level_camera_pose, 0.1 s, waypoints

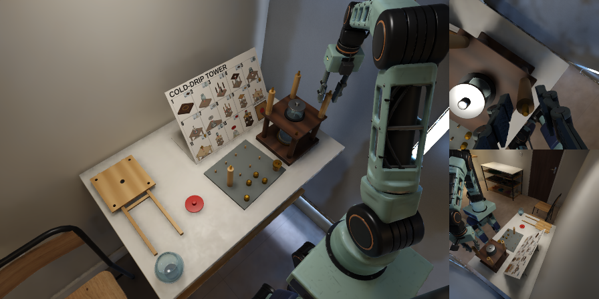R 360 661 733, 1 100 1, 100 -1 1, 37. Base. Camera 914, 1 80 60, 100 -1 0
R590665433501600501600499501037 B500500500

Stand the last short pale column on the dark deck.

R590660433500600500600500501037
